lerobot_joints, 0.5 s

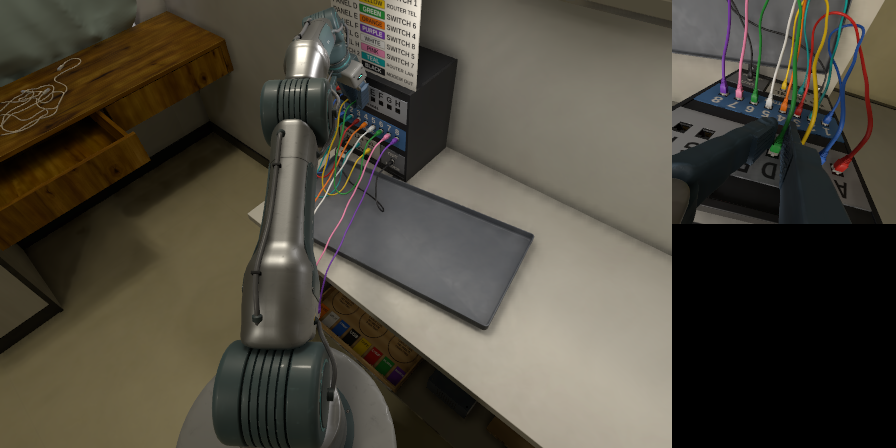R joints -41 66 38 -16 62 46, 695 489 990, 35 -3 -94, 0 100 -3, 10. Torso joints 221. Base. Camera -10 -210 1681, 40 49 -77, 70 -71 -9
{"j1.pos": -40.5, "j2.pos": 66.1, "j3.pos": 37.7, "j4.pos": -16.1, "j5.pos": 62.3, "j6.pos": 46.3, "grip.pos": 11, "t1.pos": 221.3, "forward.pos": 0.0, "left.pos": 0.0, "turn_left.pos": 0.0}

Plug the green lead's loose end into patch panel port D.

{"j1.pos": -40.0, "j2.pos": 68.7, "j3.pos": 32.5, "j4.pos": -15.7, "j5.pos": 64.2, "j6.pos": 44.7, "grip.pos": 0, "t1.pos": 221.4, "forward.pos": 0.2, "left.pos": 0.1, "turn_left.pos": 0.0}
